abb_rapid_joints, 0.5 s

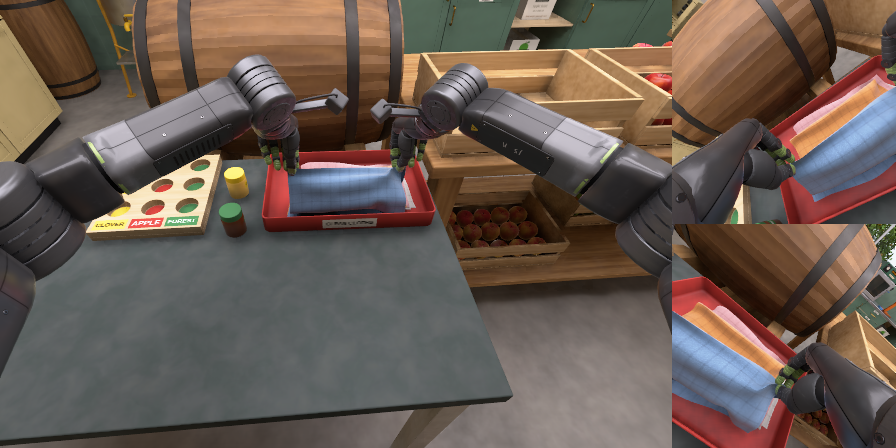R joints 88 32 -80 73 -118 63 -142, 669 -167 93, -1 3 -100, 99 11 0, 0, tips 15 43 123, 21 56 125, 4 55 125, -13 50 122, -28 52 110. L joints 90 18 -79 73 52 -75 58, 651 53 115, 0 -2 -100, -100 -2 0, 0, tips 16 -37 125, 23 -51 126, 5 -48 125, -12 -47 122, -28 -49 109. Torso joints 244. Base. Head -3 42. Camera 120 -5 512, 68 -4 -73, -5 -100 0
T_ROB_R: MoveAbsJ [87.7,31.7,-79.5,72.6,-118.4,63.2,-141.5], vmax, fine, tool0;
T_ROB_R: g_MoveTo 0.0;
T_ROB_R: Set_thumb [15.0,42.6,122.6];
T_ROB_R: Set_index [20.8,55.7,125.2];
T_ROB_R: Set_middle [4.1,54.8,124.9];
T_ROB_R: Set_ring [-12.7,50.1,121.9];
T_ROB_R: Set_little [-27.9,51.7,109.6];
T_ROB_L: MoveAbsJ [89.7,17.5,-79.2,72.7,52.4,-75.5,58.0], vmax, fine, tool0;
T_ROB_L: g_MoveTo 0.0;
T_ROB_L: Set_thumb [16.1,-36.8,125.2];
T_ROB_L: Set_index [22.8,-50.9,125.9];
T_ROB_L: Set_middle [5.3,-48.4,125.3];
T_ROB_L: Set_ring [-12.3,-47.2,121.8];
T_ROB_L: Set_little [-27.9,-49.0,109.2];
Set_torso [244.0];
Set_base [0.0,0.0,0.0];
Set_head [-3.0,42.1];

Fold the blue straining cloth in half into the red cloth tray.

T_ROB_R: MoveAbsJ [87.1,28.7,-80.0,66.5,-118.9,61.6,-142.6], vmax, fine, tool0;
T_ROB_R: Set_thumb [18.8,69.1,108.8];
T_ROB_R: Set_index [19.4,38.7,117.8];
T_ROB_R: Set_middle [4.6,46.6,120.8];
T_ROB_R: Set_ring [-12.7,50.9,121.9];
T_ROB_R: Set_little [-27.8,51.7,109.6];
T_ROB_L: MoveAbsJ [88.1,14.7,-79.2,64.5,52.1,-70.2,52.7], vmax, fine, tool0;
T_ROB_L: Set_thumb [19.5,-72.3,107.8];
T_ROB_L: Set_index [18.4,-30.6,116.9];
T_ROB_L: Set_middle [5.1,-40.4,120.9];
T_ROB_L: Set_ring [-12.3,-47.1,121.8];
T_ROB_L: Set_little [-27.7,-49.8,109.2];
Set_base [0.0,-0.1,0.0];
